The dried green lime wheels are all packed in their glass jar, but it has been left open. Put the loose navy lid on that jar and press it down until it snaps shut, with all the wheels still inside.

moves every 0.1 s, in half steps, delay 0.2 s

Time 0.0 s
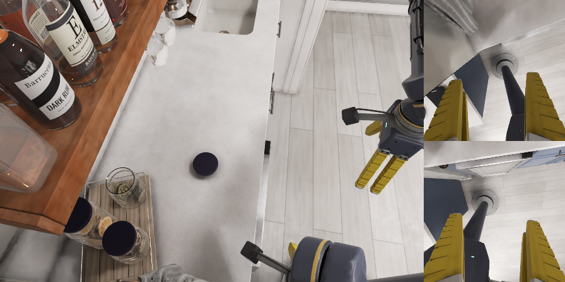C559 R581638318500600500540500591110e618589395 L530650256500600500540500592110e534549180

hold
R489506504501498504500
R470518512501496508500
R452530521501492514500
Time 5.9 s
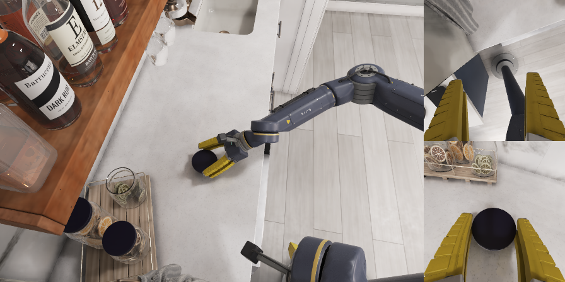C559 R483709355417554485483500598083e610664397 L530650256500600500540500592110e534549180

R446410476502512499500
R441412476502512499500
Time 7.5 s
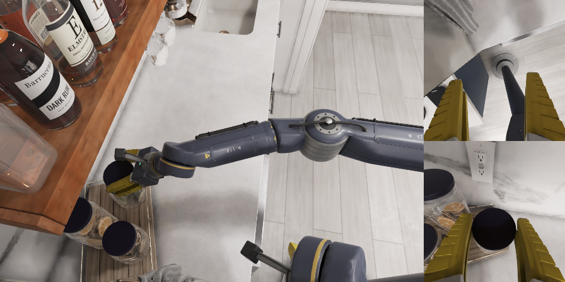C559 R423677329417555510512500599083e558640334 L530650256500600500540500592110e534549181

hold
hold
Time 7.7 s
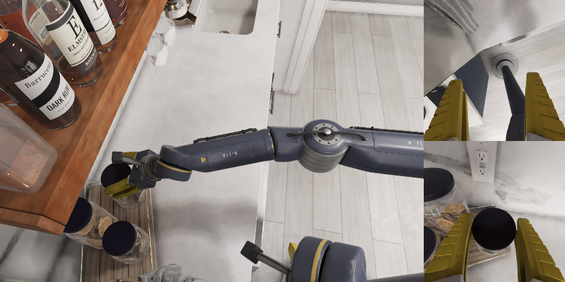C559 R422678328417555510512500599083e557641329 L530650256500600500540500592110e534549181

R498508501
R498516501
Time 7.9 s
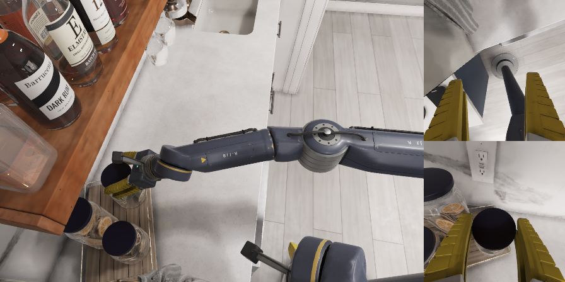C559 R422678329417554511513500599083e557641329 L530650256500600500540500592110e534549181

R499522498
R499524498
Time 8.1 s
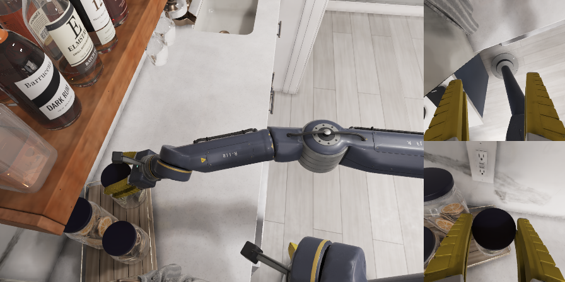C559 R422679329417554511512500599083e557642329 L530650256500600500540500592110e534549180

R500522500
R500516500500500500514
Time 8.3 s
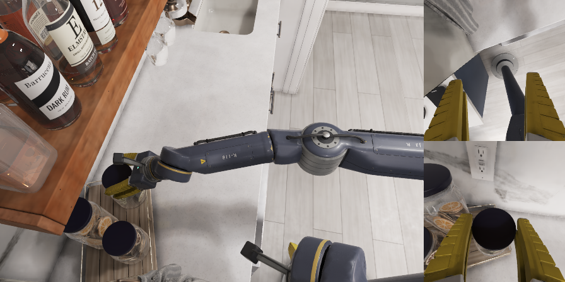C559 R422681329417554511513500599083e557643328 L530650256500600500540500592110e534549180

R500508500
hold
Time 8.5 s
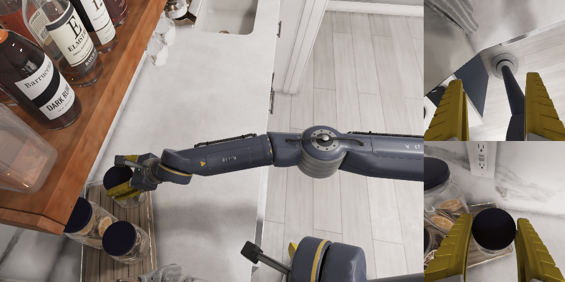C559 R421684329417554510512500599083e557644327 L530650256500600500540500592110e534549180

hold
R501500502
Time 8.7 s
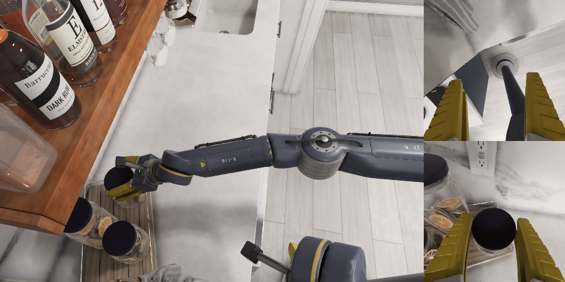C559 R421685329417554510512500599083e557645326 L530650256500600500540500592110e534549180

hold
R500498500
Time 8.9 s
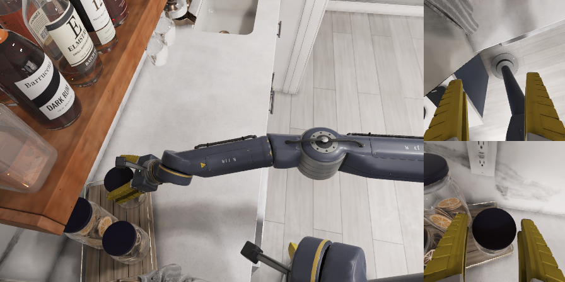C559 R421685328417554510512500599097e557645326 L530650256500600500540500592110e534549180

R500482500
R500464500
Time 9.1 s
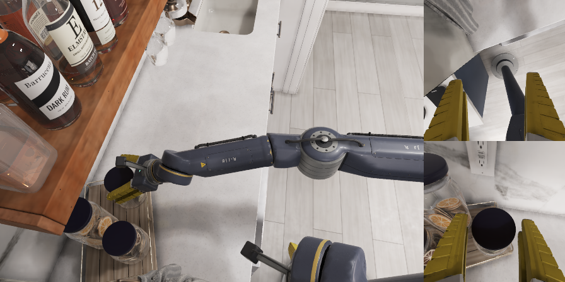C559 R422685329417554511512500599097e557645326 L530650256500600500540500592110e534549180

R500466500501500502500
R499480498
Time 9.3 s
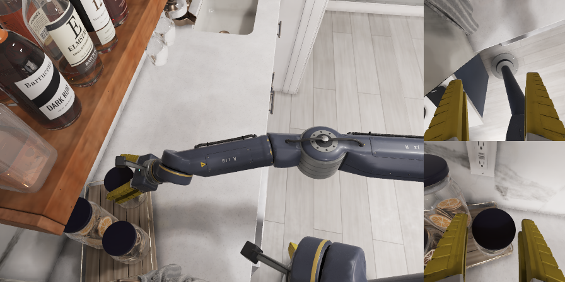C559 R421683329417554510512500599097e557644327 L530650256500600500540500592110e534549180

R500490500499500503500
hold
